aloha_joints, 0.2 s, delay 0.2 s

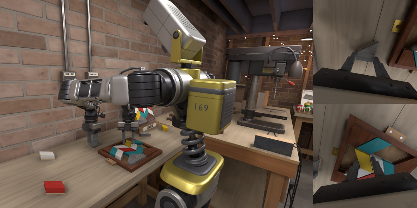R joints 83 17 -108 100 -100 72 136, 378 -23 44, 0 0 -100, -77 -63 0, 37. L joints 83 15 -110 61 -85 68 -45, 538 101 33, 0 0 -100, -100 3 0, 52. Torso joints 475. Base. Camera -254 552 439, 60 -77 -20, -78 -62 4
[1.456, 0.262, -1.920, 1.068, -1.483, 1.186, -0.787, 0.47, 1.452, 0.302, -1.886, 1.746, -1.752, 1.249, 2.377, 0.34, 0.475, 0.000, 0.000, 0.000]

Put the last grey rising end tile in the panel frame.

[1.471, 0.270, -1.916, 1.086, -1.480, 1.198, -0.780, 0.41, 1.457, 0.304, -1.882, 1.751, -1.747, 1.254, 2.378, 0.34, 0.475, 0.000, 0.000, 0.000]
